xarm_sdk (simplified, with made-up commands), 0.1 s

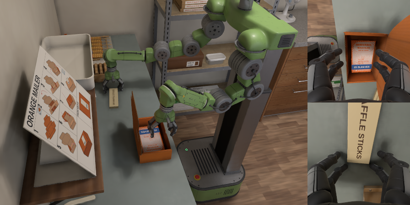R 661 -293 797, 0 0 -100, 100 4 0, 89, tips 19 -51 147, 18 54 147, -18 36 148, -18 -38 147. L 471 260 932, 10 1 -100, 100 1 10, 81, tips 18 48 147, 18 -48 146, -18 -48 146, -18 48 147. Base. Camera 718 1112 1889, -18 -73 -66, -98 21 3
right.set_servo_cartesian([660.8, -293.1, 796.7, 179.8, -0.1, 92.5])
right.set_gripper_position(597)
right.move_thumb(18.9, -51.1, 147.0)
right.move_index(18.4, 53.6, 147.0)
right.move_middle(-18.4, 36.2, 147.5)
right.move_ring(-18.4, -37.6, 147.3)
left.set_servo_cartesian([471.5, 260.0, 932.2, 174.4, -0.3, 90.4])
left.set_gripper_position(544)
left.move_thumb(18.4, 48.3, 146.7)
left.move_index(18.4, -48.4, 146.5)
left.move_middle(-18.4, -48.5, 146.5)
left.move_ring(-18.4, 48.5, 146.5)
base.move(0.0, 0.0, 0.0)

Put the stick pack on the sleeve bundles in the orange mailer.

right.set_gripper_position(613)
right.move_thumb(18.9, -51.1, 146.0)
right.move_index(18.4, 54.6, 146.0)
right.move_middle(-18.4, 46.7, 147.1)
right.move_ring(-18.4, -46.9, 146.9)
left.set_servo_cartesian([471.4, 260.0, 932.3, 174.3, -0.3, 90.4])
left.set_gripper_position(540)
left.move_thumb(18.4, 48.1, 146.7)
left.move_index(18.4, -48.2, 146.5)
left.move_ring(-18.4, 48.3, 146.5)
base.move(0.0, 0.1, 0.0)
